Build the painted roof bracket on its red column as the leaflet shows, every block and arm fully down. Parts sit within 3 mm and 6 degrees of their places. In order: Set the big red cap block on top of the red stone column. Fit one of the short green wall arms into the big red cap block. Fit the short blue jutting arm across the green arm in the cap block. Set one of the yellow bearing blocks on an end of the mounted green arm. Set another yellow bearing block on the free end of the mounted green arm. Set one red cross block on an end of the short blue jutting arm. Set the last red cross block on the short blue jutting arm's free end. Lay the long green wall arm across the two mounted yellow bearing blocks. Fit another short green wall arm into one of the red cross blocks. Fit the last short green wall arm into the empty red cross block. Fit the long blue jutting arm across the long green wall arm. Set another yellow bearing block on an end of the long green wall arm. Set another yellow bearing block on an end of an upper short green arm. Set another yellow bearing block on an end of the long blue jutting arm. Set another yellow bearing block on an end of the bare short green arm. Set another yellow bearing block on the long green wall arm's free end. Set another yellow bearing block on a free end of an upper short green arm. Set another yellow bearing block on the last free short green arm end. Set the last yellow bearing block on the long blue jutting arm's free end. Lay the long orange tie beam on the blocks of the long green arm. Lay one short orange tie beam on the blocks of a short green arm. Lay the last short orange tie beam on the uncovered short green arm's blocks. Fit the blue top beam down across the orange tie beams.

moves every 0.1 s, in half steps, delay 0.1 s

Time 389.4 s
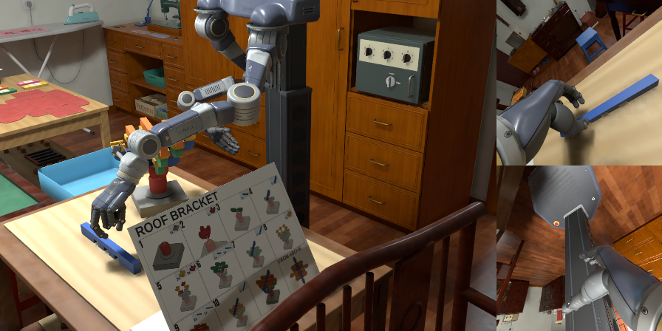C523 R478695754579513440515591539096t515488623i521606624m504606625r487607622l472604602e504650806 L406682566500600500575500566029t515475624i524431625m506431625r490460566l479461560e493617622

hold
L502506502
L502516504e494500500
L500526504
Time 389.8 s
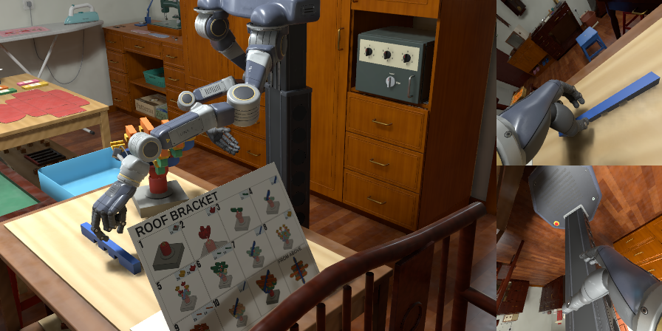C523 R478695754579513440515591539096t515488623i521606624m504606625r487607622l472604602e504650806 L407684566500600500575500566029t515475624i524431625m506431625r490460566l479461560e493618622

L500530502
L500532502
L502528502
L502520504
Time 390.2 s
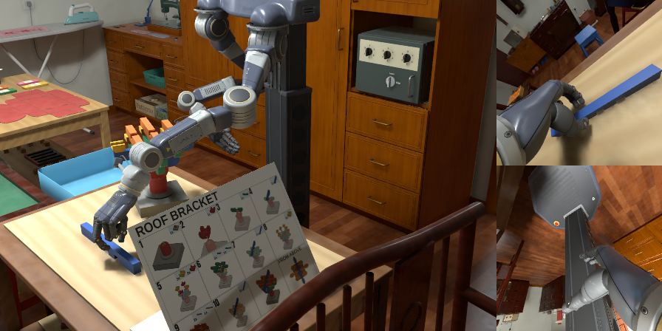C523 R478695754579513440515591539096t515488623i521606624m504606625r487607622l472604602e504650806 L407691566500600500575500566029t515475624i524431625m506431625r490460566l479461560e490620624

L500514504
L500508502500498500500
hold
hold
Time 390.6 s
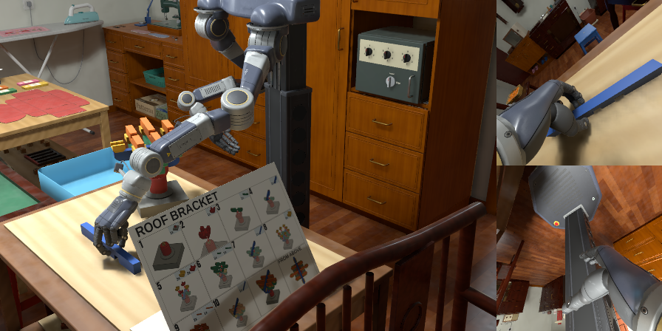C523 R478695754579513440515591539096t515488623i521606624m504606625r487607622l472604602e504650806 L406693566500600500575500567029t515475624i524431625m506431625r490460566l479461560e489621625

hold
Lt500496500i500504500m500505500
hold
Li500504500m500505500
Lt500497500i500504500m500506500
Lt500497500i500504500m500505500
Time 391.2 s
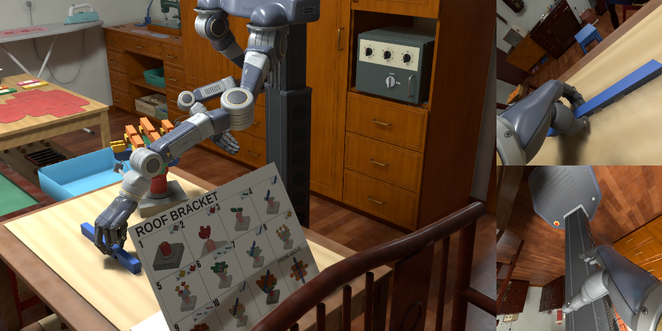C523 R478695754579513440515591539096t515488623i521606624m504606625r487607622l472604602e504650806 L406693566500600500575500567021t515471624i524435625m506436626r490460566l479461560e489621625

Lt500497500i500504500m500501499
Lt500501500i500505500
Lt500497499i499502499m500504498
Lt501487496i498506498m499509497r500499498l500499498
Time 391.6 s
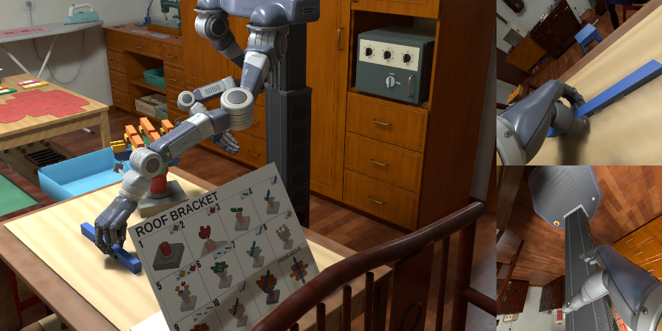C523 R478695754579513440515591539096t515488623i521606624m504606625r487607622l472604602e504650806 L406693566500600500575500567018t515471624i524439626m507438625r490460566l479461560e489621625

Lt502477492i498509496m499512495r500500497l501500497
L502494502t502474491i498511496m499512495
L502486502r500500497l501500497
L502468502m499512495r500500497
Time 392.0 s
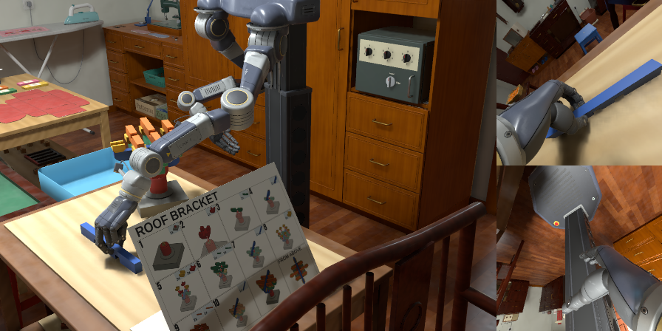C523 R478695754579513440515591539096t515488623i521606624m504606625r487607622l472604602e504650806 L406693566500600500575500567015t515469624i523439625m506440625r490460564l479461557e489621625

L502450504r500500497l500500497
L500432502r500500497l500500498
L500416502e519462481
L500406504500502500500m500512495r500499497l500499498e521458481
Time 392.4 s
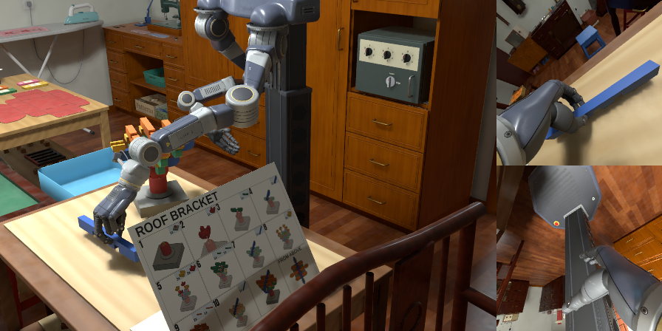C523 R478695754579513440515591539096t515488623i521606624m504606625r487607622l472604602e504650806 L406681566500600500575500567015t515469624i523439625m505440625r490460560l479461554e494615621

L502404506e519458483
L503404514502508500500e519460485
L503404522502516500500r499499498l500499499e519462487
L508406534500524500500e527468488
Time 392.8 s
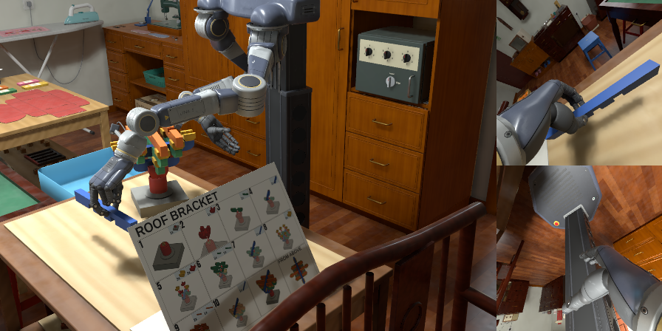C523 R478695754579513440515591539096t515488623i521606624m504606625r487607622l472604602e504650806 L407661568500600500578500563015t515469624i523439625m506440625r491459558l479460552e499607617

L509404545500532500500e529468490
L512406557500542500500r500498499l500499499e527470490
L513410567500552500500e524472492
L513420579502560500500
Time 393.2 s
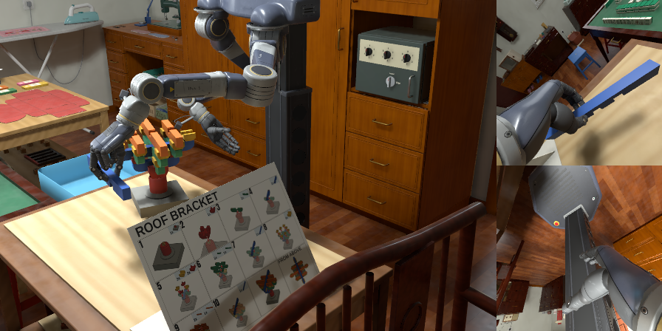C523 R478695754579513440515591539096t515488623i521606624m504606625r487607622l472604602e504650806 L409641578500600499592500540015t515469624i523439625m506440625r490458556l478459551e506600615

L516434589502568500500
L517456597502574500500
L517476599502576500500e496504500
L517488599502576500500
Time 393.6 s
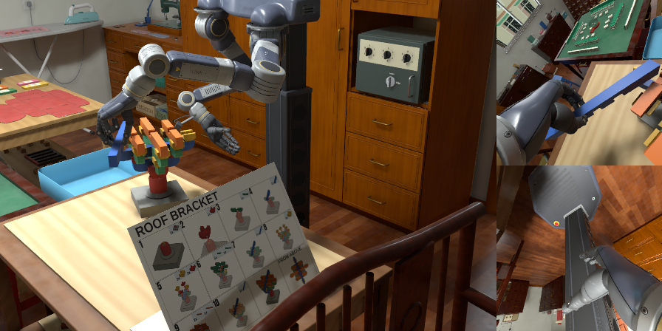C523 R478695754579513440515591539096t515488623i521606624m504606625r487607622l472604602e504650806 L412629597500600499599500489015t515469624i523439625m506440625r490457556l478458551e508600615

L519494599500576500500
L517500599502574500500
L514500595502572500500t501476491e472506504
L514500585502566500500
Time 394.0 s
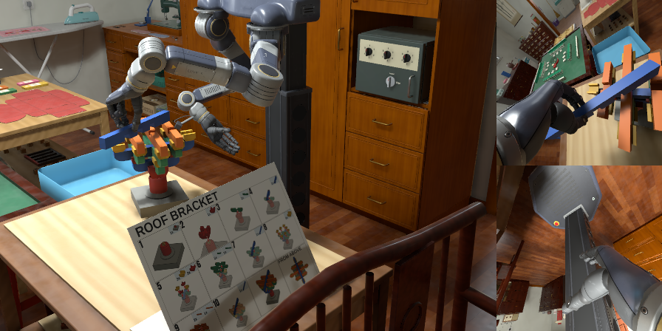C523 R478695754579513440515591539096t515488623i521606624m504606625r487607622l472604602e504650806 L416628618500600499579500438015t515469624i523439625m506440625r490457556l478458551e504602616

L513500575502556498500
L510500563502546498500
L509498549500538500500
L507498538500528500500
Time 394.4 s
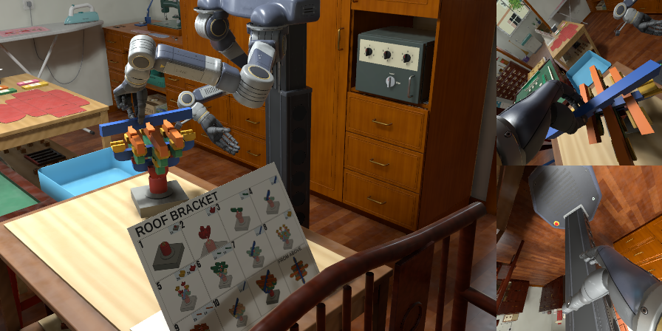C523 R478695754579513440515591539096t515488623i521606624m504606625r487607622l472604602e504650806 L418628632500600500548500412015t515469624i523439625m506440625r490457556l478458551e498603617

L506498526502518500500
L503500516502510500500
L503502508
L502506504e502494498
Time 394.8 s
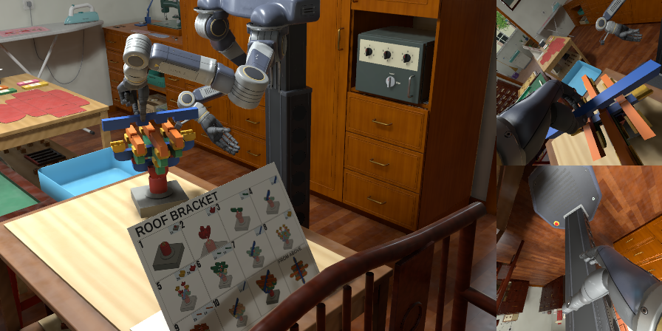C523 R478695754579513440515591539096t515488623i521606624m504606625r487607622l472604602e504650806 L419628637499600500537500407015t515469624i523439625m506440625r490457556l478458551e496604617

L502510502e502496498
L502510502e500502500
L500508504e498508502
L500504502t500476491i499510497m500513494
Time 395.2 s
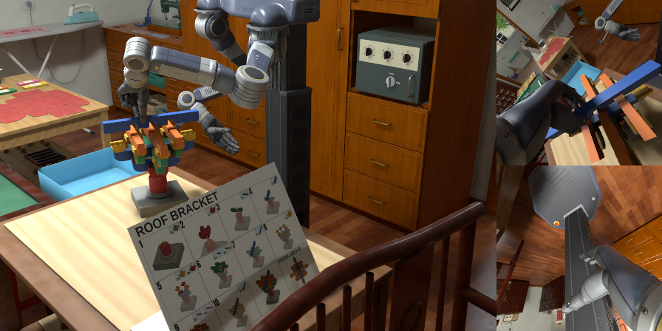C523 R478695754579513440515591539096t515488623i521606624m504606625r487607622l472604602e504650806 L419630637500600500537500407015t515469624i523439625m506440625r490457556l478458551e497604617

hold
L502498502
hold
hold
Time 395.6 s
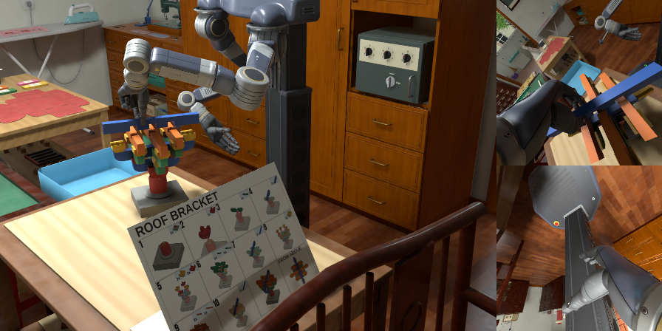C523 R478695754579513440515591539096t515488623i521606624m504606625r487607622l472604602e504650806 L419631637500600500537500407014t514469624i524440625m507440625r490457556l478458551e497604617

L500502504500502498500
L500508504500504496500
L500508504502504496500
L502506504
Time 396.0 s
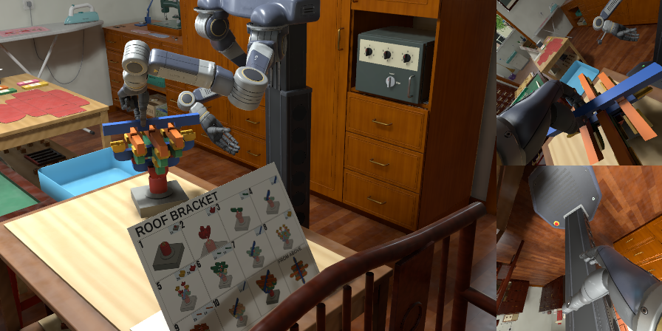C523 R478695754579513440515591539096t515488623i521606624m504606625r487607622l472604602e504650806 L419632637502600501535500406014t514469624i524440625m507440625r490457556l478458551e496605618

L502506504
L502512502
L502520502t502476491
L502526502
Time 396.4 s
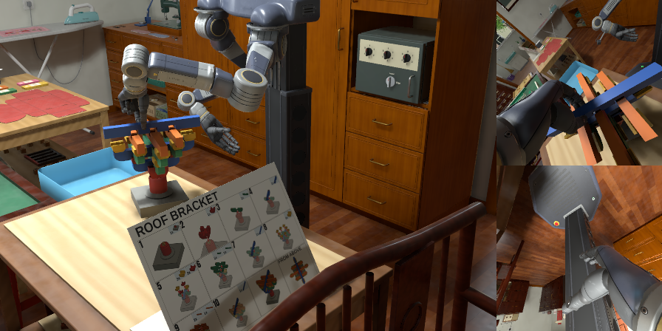C523 R478695754579513440515591539096t515488623i521606624m504606625r487607622l472604602e504650806 L419636637502600501535500406014t514469624i524440625m507440625r490457556l478458551e496607618

L502524502
L500518502
L502518502
L502522502
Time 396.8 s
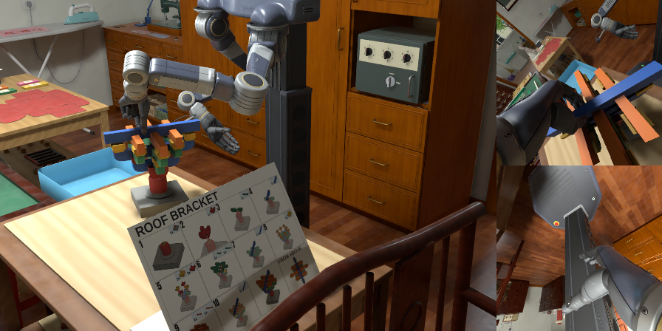C523 R478695754579513440515591539096t515488623i521606624m504606625r487607622l472604602e504650806 L419639638501600501535501406014t514469624i523440625m507440625r490457556l478458551e496609619

L502520500
hold
L502512500
Lt504476492
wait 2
L502508500
L502502500
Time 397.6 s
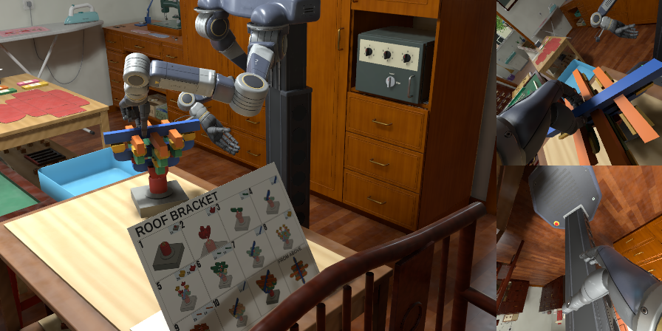C523 R478695754579513440515591539096t515488623i521606624m504606625r487607622l472604602e504650806 L419640638502600501535501406014t514469624i523440625m507440625r490457556l478458551e496609619

L502492500t505475491e500486496
L500480502e498482496
L500468502
L502464504
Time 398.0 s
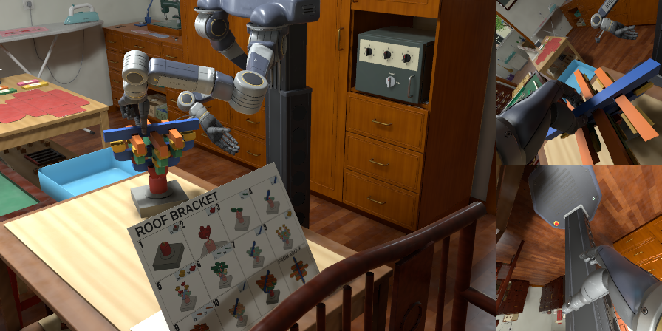C523 R478695754579513440515591539096t515488623i521606624m504606625r487607622l472604602e504650806 L419636637502600501535500406015t515469624i524440625m507440625r490457556l478458551e496607618

L502468504
L502476504
L500484502
L500490502
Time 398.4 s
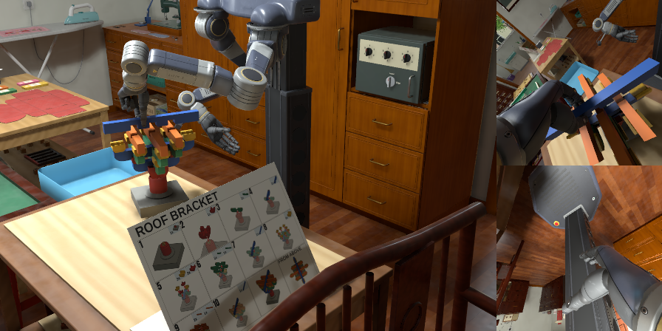C523 R478695754579513440515591539096t515488623i521606624m504606625r487607622l472604602e504649806 L419631637502600501535500406015t515469624i524439625m507440625r490457556l478458551e495604618

hold
hold
hold
L502498502
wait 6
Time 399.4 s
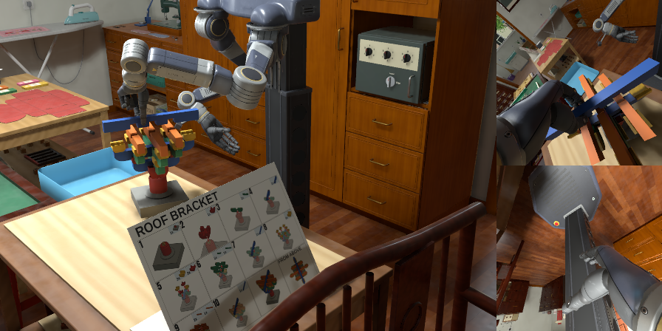C523 R478695754579513440515591539096t515488623i521606624m504606625r487607622l472604602e504649806 L419631637502600501535500406015t515469624i524439625m507440625r490457556l478458551e495604618

hold
L502506504500502500500
L502514504502504498500
L500516502502504498500
L500512502
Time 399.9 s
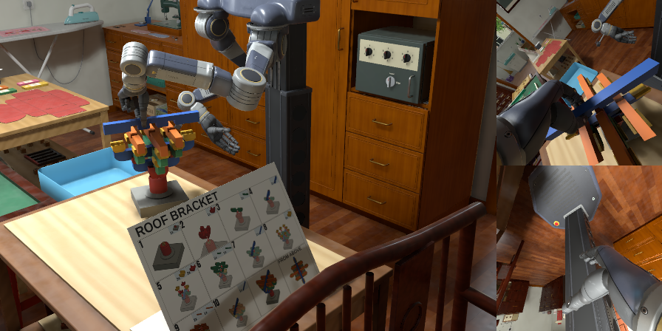C523 R478695754579513440515591539096t515488623i521606624m504606625r487607622l472604602e504649806 L419633637503600502533501406015t515469624i524439625m507440625r490457556l478458551e495605618

L502510502
L502512502
L502520502
L502526502e502506500
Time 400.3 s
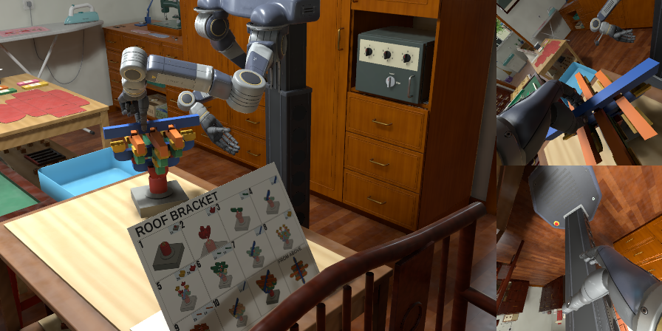C523 R478695754579513440515591539096t515488623i521606624m504606625r487607622l472604602e504649806 L419637638503600502533501406015t515469624i524439625m507440625r490457556l478458551e495608619

L500524502500502500500
L500518502
L502516504
L502512502
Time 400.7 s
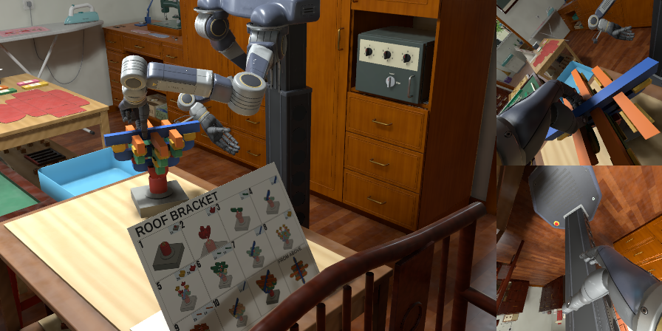C523 R478695754579513440515591539096t515488623i521606624m504606625r487607622l472604602e504650806 L419642637503600502532501405015t515469624i524439625m507440625r490457556l478458551e495609619

L502504502
L502500502
L500500502
hold
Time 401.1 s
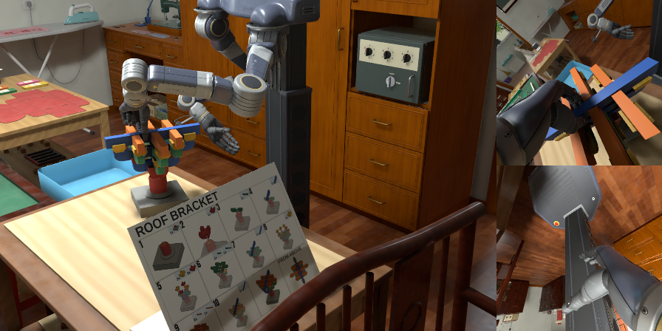C523 R478695754579513440515591539096t515488623i521606624m504606625r487607622l472604602e504650806 L419643637503600502532501405015t515469624i524439625m507440625r490457556l478458551e496610619

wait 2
L502498504
hold
L500500504502500500500
L500500504502502500500
hold
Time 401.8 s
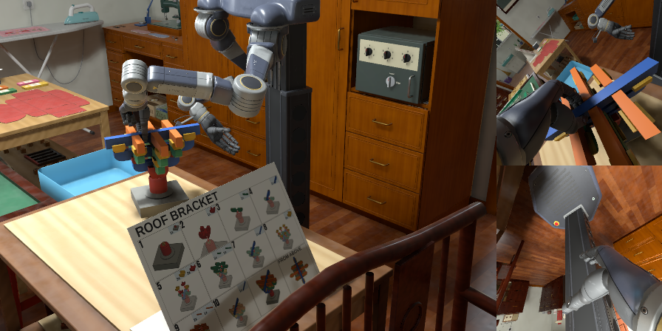C523 R478695754579513440515591539096t515488623i521606624m504606625r487607622l472604602e504650806 L419643638503600503531502405015t515469624i524439625m507440625r490457556l478458551e495610619

hold
Lt501487496i499505498m499507497
Lt499500500i500501500m500501500
Lt500502500i500498500m500499500
Lt500502500i500497500m500497500
Lt500503500i500496500m500496500
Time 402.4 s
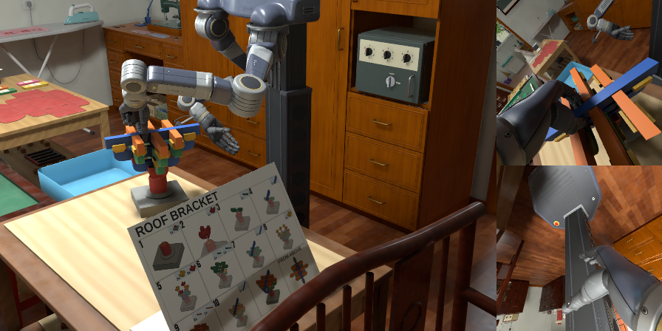C523 R478695754579513440515591539096t515488623i521606624m504606625r487607622l472604602e504650806 L419643638503600503531502405018t515472624i524438625m507439625r490457556l478458551e495610619

Lt500507500i500491500m500490500r500501502l500501501
Lt500513500i500486500m500486500r500503503l501503503
Lt500509500i500489500r500502506l500501504
Li500493500r500501504l500501503
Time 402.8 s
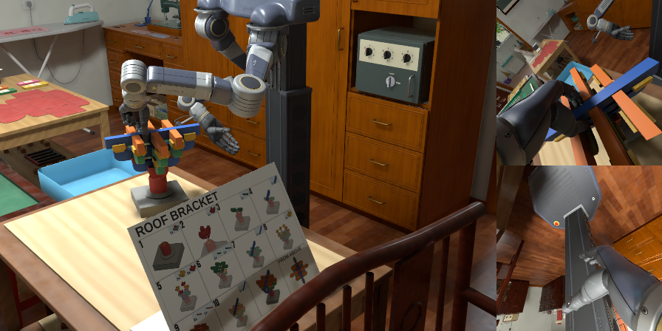C523 R478695754579513440515591539096t515488623i521606624m504606625r487607622l472604602e504650806 L419643638503600503531502405039t515481625i523427625m507428625r490459558l478460553e495610619

Li500497500r500500503l500499504
Lr500500502l501501504
Lr500500502l501501504
L502494502r500500502
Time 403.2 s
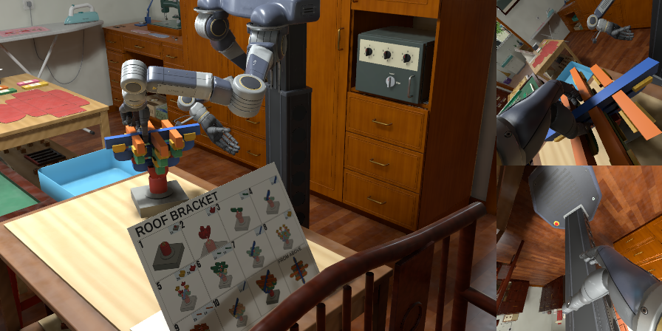C523 R478695754579513440515591539096t515488623i521606624m504606625r487607622l472604602e504650806 L419643638503600503531502405046t515484624i523423625m507424625r490460563l479461558e495610619

L502486502i501499500r500500502
L502472498i501500500r500500502
L501456492i500501500r500500502
L503440480
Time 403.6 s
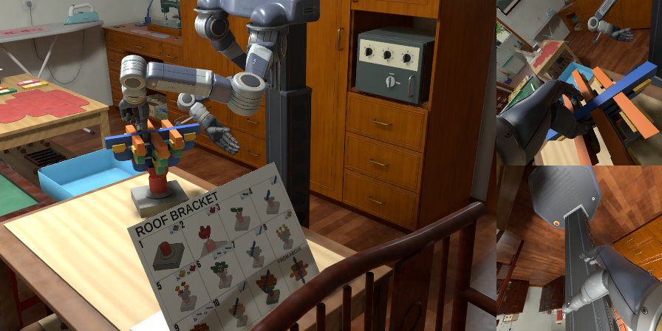C523 R478695754579513440515591539096t515488623i521606624m504606625r487607622l472604602e504650806 L419638637503600503531502405046t515484624i524422625m507424625r490460565l479461559e495607619

L504426466498500502500e491452493
L505424450e489440493
L508428437498500502500
L507442429496500502500
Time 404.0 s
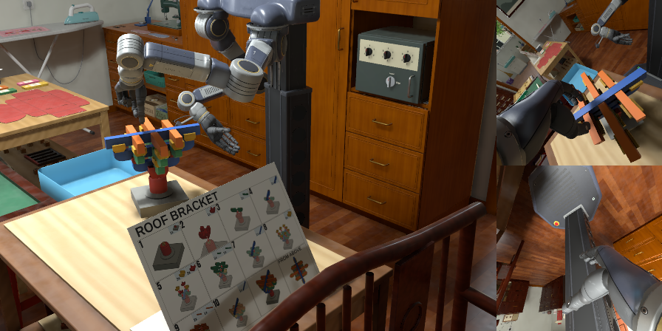C523 R478695754579513440515591539096t515488623i521606624m504606625r487607622l472604602e504650806 L420622626502600502531502405045t515484624i524423625m507424625r490460566l479461559e493596617

L507458427
L506474435498500500500
L506488445
L505496460496500502500
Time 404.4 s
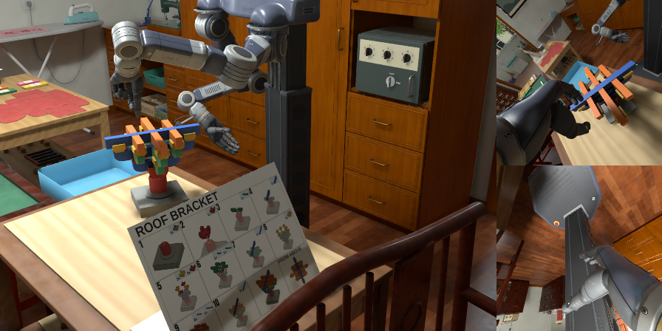C523 R478695754579513440515591539096t515488623i521606624m504606625r487607622l472604602e504650806 L421616611501600501531501405045t515484624i524423625m507424625r490460566l479461559e488589619

L504498476
L503498490
L502500498
hold
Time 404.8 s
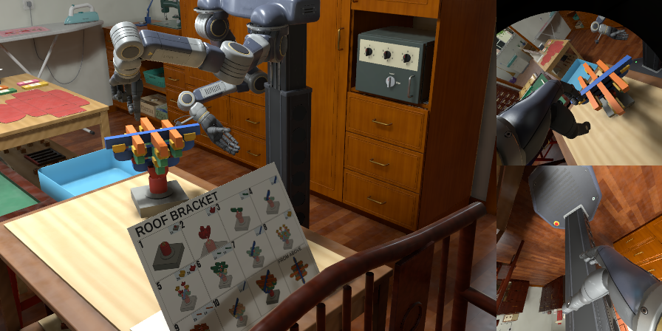C523 R478695754579513440515591539096t515488623i521606624m504606625r487607622l472604602e504650806 L422616607500600500531500405045t515484624i524423625m507424625r490460566l479461559e487587619

hold
hold
hold
hold
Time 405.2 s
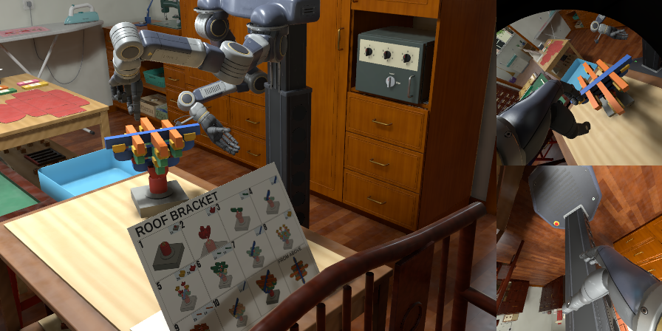C523 R478695754579513440515591539096t515488623i521606624m504606625r487607622l472604602e504650806 L421616607500600500531500405045t515484624i524423625m507424625r490460566l479461559e487587619

hold
hold
hold
hold
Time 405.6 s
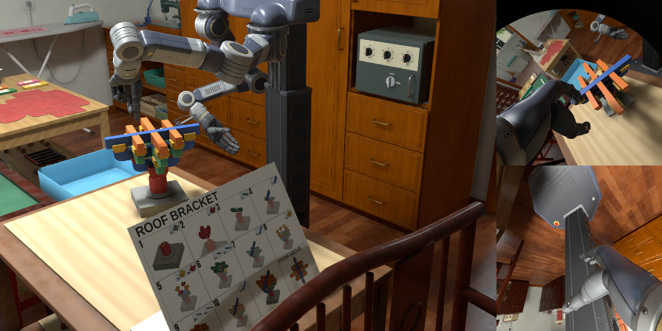C523 R478695754579513440515591539096t515488623i521606624m504606625r487607622l472604602e504650806 L421616607500600500531500405045t515484624i524423625m507424625r490460566l479461559e487587619

done
